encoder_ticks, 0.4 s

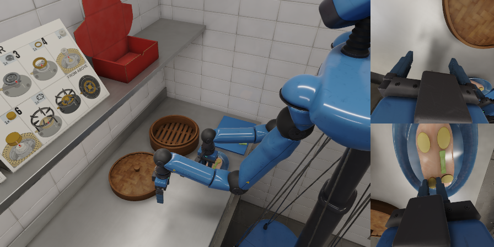R joints -44 29 63 0 -92 119, 454 151 48, 0 -1 -100, -96 -27 0, 21. L joints 30 17 95 0 -109 0, 479 446 121, 4 2 -100, 50 -87 0, 94. Torso joints 830. Base. Camera -106 946 1155, 51 -57 -64, -75 -66 -1
1542,2374,2765,2046,1000,3402,21,2390,2240,3124,2049,811,2048,94,830,0,0,2048

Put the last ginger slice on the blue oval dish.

1542,2377,2746,2046,1017,3402,29,2390,2240,3124,2049,811,2048,94,830,0,0,2048
